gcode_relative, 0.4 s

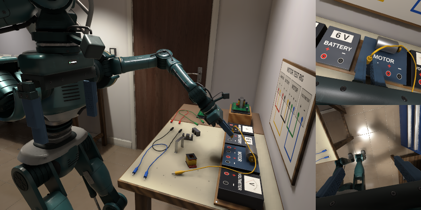R 375 -314 357, 0 0 -100, 0 -100 0, 110. L 660 243 129, 70 4 -71, 6 -100 0, 10. Base. Camera 639 -561 500, -34 88 -32, 93 36 1

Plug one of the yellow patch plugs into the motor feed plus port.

T2 G91 G1 X0.5 Y0.4 Z-8.0 A-0.1 B0.1 C0.5 S0.0
